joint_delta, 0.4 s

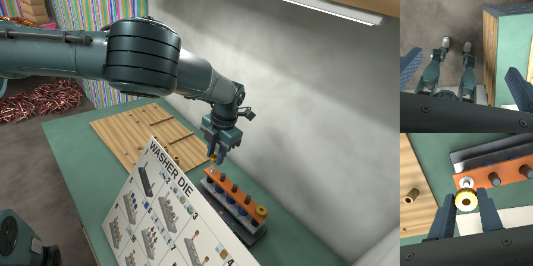R joints 72 131 -108 86 -74 60 -163, 13 -694 159, 0 -1 -100, -93 -36 0, 28. L joints 116 8 -92 75 114 -98 68, 457 -15 438, 0 0 -100, 0 -100 0, 110. Torso joints 486. Base. Camera -429 -430 637, 72 -33 -62, -33 -94 12

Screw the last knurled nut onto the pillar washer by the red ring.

R509489477492498483501492 L500499500499500500500500 B500500500
